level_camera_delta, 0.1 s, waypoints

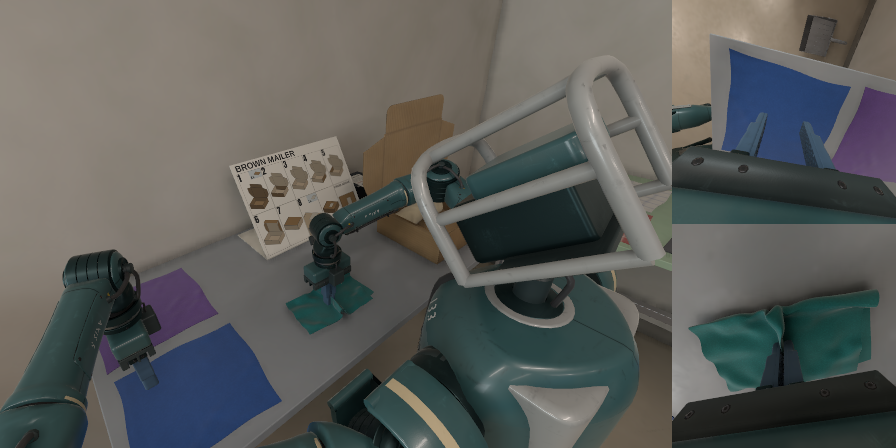R -30 610 643, 1 100 0, 78 -1 62, 3. L -336 504 365, 1 100 -1, -66 1 75, 46. Base. Camera 624, -1 52 86, 100 2 0

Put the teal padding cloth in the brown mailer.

R501491500500500500501 L500500501500500500500 B500500500
